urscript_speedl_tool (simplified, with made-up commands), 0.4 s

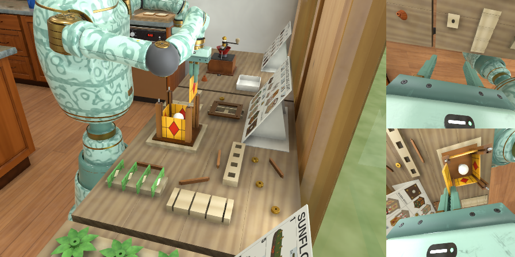R 14 401 1040, -1 100 0, -96 -1 26, 3. L -53 427 1501, 2 100 1, -34 1 -94, 64. Base. Camera 1468, 1 51 86, 100 -3 0

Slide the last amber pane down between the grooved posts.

right: speedl(in_tool([0.001, -0.001, 0.036, 0.00, 0.00, 0.00]), a=5)
right: rq_move(254)
left: speedl(in_tool([0.000, 0.000, 0.000, 0.00, 0.00, 0.00]), a=5)
left: rq_move(106)
set_base([0.000, 0.000, 0.000])
